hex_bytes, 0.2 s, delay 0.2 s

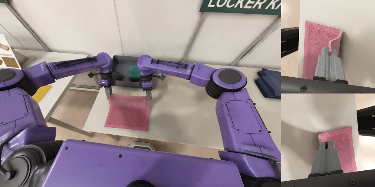R 55 516 302, 16 87 -46, -10 -45 -89, 3. L -204 522 327, -6 89 -45, 11 45 89, 3. Base. Head 7 57. Camera 1484, 0 84 54, 100 0 0

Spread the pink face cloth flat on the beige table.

7D064F8BA8847FF82BFFF7FB99B8BB7767FF7FCFFF800800800800800
